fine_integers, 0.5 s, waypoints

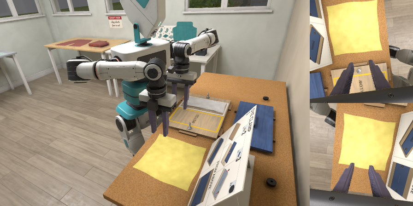R 513 -269 202, -1 2 -100, 93 38 0, 41. L 431 -74 203, 4 -9 -99, -92 -39 0, 43. Base. Camera 984 -636 679, -69 52 -50, 63 78 -6
51301,-26878,20214,-17436,-25974,-164,4079,43124,-7353,20276,25662,-17070,1305,4314,0,0,0

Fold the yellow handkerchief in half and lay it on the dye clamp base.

51272,-26597,20214,-17320,-26056,-113,4079,43250,-7197,20276,25723,-16948,1348,4314,-1,2,-377
